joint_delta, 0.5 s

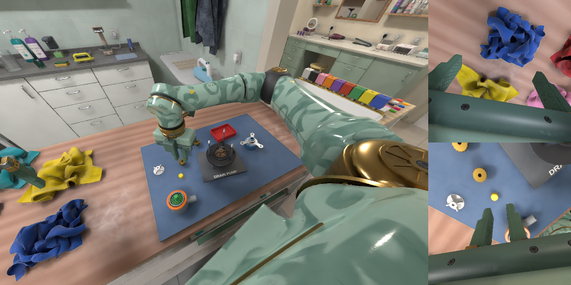R joints 94 41 -89 113 -129 109 90, 439 -158 129, 1 0 -100, -80 -60 0, 22. L joints 108 41 -95 91 135 -112 87, 525 222 206, 0 0 -100, 0 100 0, 110. Torso joints 328. Base. Head -40 46. Camera 132 -51 515, 54 -44 -72, -64 -77 0

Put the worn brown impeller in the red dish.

R604660517568563583370500 L500500500500500500501500
